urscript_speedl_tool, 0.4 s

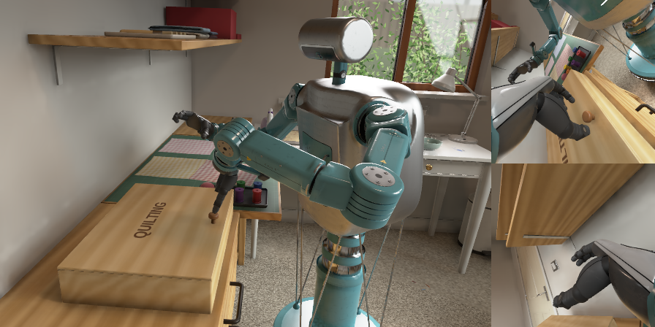R -159 273 1133, -7 0 -100, -82 -57 5, 79, tips 15 -1 125, 21 94 125, 4 94 125. L -52 385 831, -31 95 2, -6 0 -100, 37, tips 15 -11 124, 15 -82 125, 6 -44 75. Base. Camera 532, 1 32 95, 100 -4 0

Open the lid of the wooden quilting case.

speedl(in_tool([0.000, 0.000, 0.000, 0.00, 0.00, 0.00]), a=5) # right
rq_move(43) # right
set_thumb([0.000, 0.000, 0.000]) # right
set_index([0.000, 0.000, 0.000]) # right
set_middle([0.000, 0.000, 0.000]) # right
speedl(in_tool([0.001, 0.001, 0.042, 0.00, 0.00, 0.00]), a=5) # left
rq_move(156) # left
set_thumb([0.000, 0.000, 0.000]) # left
set_index([0.000, 0.000, 0.000]) # left
set_middle([0.000, 0.000, 0.000]) # left
set_base([0.000, 0.000, 0.000])
